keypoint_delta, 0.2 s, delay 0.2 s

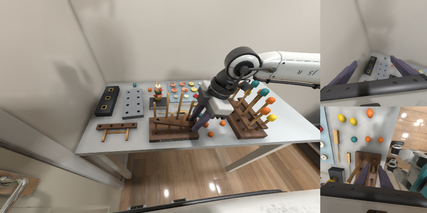R 139 370 246, -20 98 -1, 6 1 -100, 35. L -216 -23 441, -30 82 49, 85 0 52, 128. Camera 460, 0 74 68, 100 0 0

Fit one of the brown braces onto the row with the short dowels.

R508515498484497499483496499 L500500500
